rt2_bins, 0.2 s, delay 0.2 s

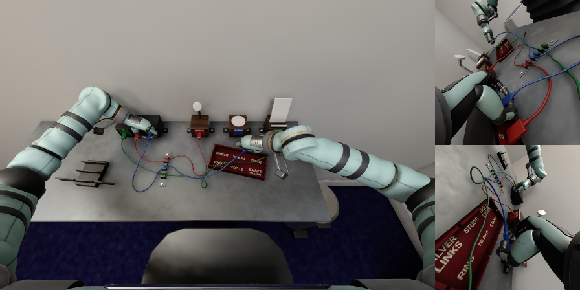R 435 -102 66, 35 -3 -94, 35 93 10, 0, tips 20 32 88, 15 49 92, 5 38 52. L 502 256 29, -5 -10 -99, 4 99 -11, 5, tips 15 -26 90, 15 -50 91, 6 -38 53. Base. Head 0 50. Camera 133 0 555, 54 0 -84, 0 -100 0

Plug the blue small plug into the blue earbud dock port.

0 109 125 127 126 129 87 255 128 128 128 128 128 128 128 128 128 128 128 128 128 128 128 255 128 128 128 128 128 128 128 128 128 128 128 128 128 128
